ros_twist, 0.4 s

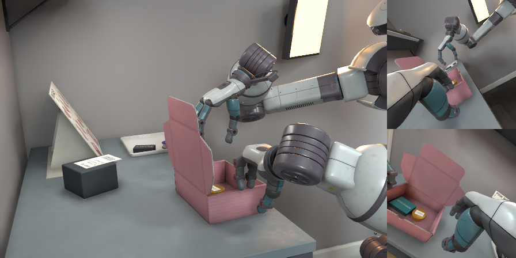R 758 10 992, 18 3 -98, 97 18 18, 69, tips 22 13 153, 30 102 155, 5 103 155. L 743 305 929, 8 -45 -89, -15 88 -46, 50, tips 22 -23 153, 30 -93 155, 6 -93 154. Base. Camera 1027 1145 1283, -18 -96 -22, -98 19 -5

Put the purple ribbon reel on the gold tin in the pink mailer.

right_twist: {linear: {x: 0.022, y: -0.236, z: -0.009}, angular: {x: 0.00, y: 0.05, z: -0.33}}
right_gripper: {position: 0.069}
right_thumb: {thumb_x: 0.000, thumb_y: 0.000, thumb_z: 0.000}
right_index: {index_x: 0.000, index_y: 0.000, index_z: 0.000}
right_middle: {middle_x: 0.000, middle_y: 0.000, middle_z: 0.000}
left_twist: {linear: {x: 0.000, y: 0.000, z: 0.000}, angular: {x: 0.00, y: 0.00, z: 0.00}}
left_gripper: {position: 0.034}
left_thumb: {thumb_x: 0.000, thumb_y: 0.000, thumb_z: 0.000}
left_index: {index_x: 0.000, index_y: 0.000, index_z: 0.000}
left_middle: {middle_x: 0.000, middle_y: 0.000, middle_z: 0.000}
cmd_vel: {linear: {x: 0.000, y: 0.000}, angular: {z: 0.000}}
